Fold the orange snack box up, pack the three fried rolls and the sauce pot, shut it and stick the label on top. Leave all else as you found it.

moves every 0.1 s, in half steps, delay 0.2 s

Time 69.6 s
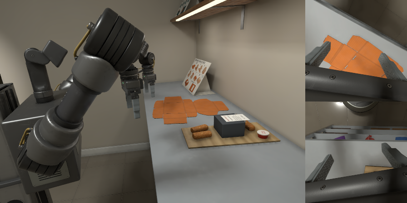C519 R476567418500600500468500595110e479502355 L489584534500600500468500595110e425509539

hold
R500496500 L500496500
R500488500e500488500 L500488500e500488500
R500478500e502476500 L500476500e500476500
R498466500e502466500 L498466500e500464502
R498458500e500458500 L498458500e500460500
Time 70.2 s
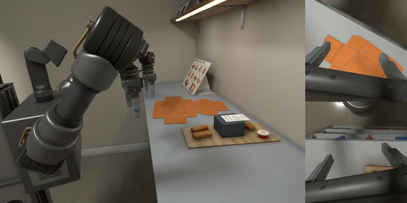C519 R476564418500600500468500595110e479499355 L489581534500600500468500595110e425507539

R500446500e494452499 L500448500e498452496
R500444500e482442496 L500444500e499450494
R500452498e488448497 L500450500e500454498
R500456500e500454500 L500454500e500456500
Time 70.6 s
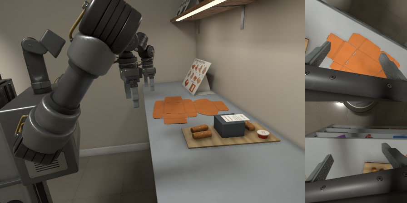C519 R476554418500600500468500595110e477489355 L489571534500600500468500595110e425498538

R500458500e506460501 L500458500e500456500
R500456500e496454500 L500458500e500456500
R500456500e502458500 L500458500e500458500
R498456500e500456500 L498456498e500458500
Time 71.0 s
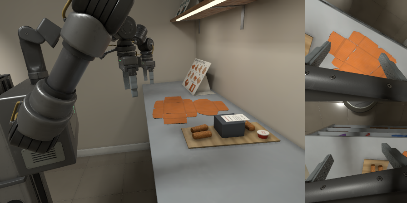C519 R476545418500600500468500595110e477480355 L489562534500600500468500595110e425488538

R500460500e506462501 L500458500e500460502
R500458500e502458500 L500458500e500458500
R500458500e500456500 L500458500e500458500
R500456500e500456500 L500456500e500456500
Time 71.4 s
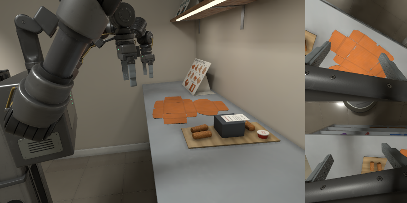C519 R476536418500600500468500595110e477471355 L489553534500600500468500595110e425480539

R500454500e496454500 L500454500e500456500
R500456500e498454500 L500456500e500456500
R500456500e508462503 L500458500e500456500
R500458500e504458500 L500456500e500456500
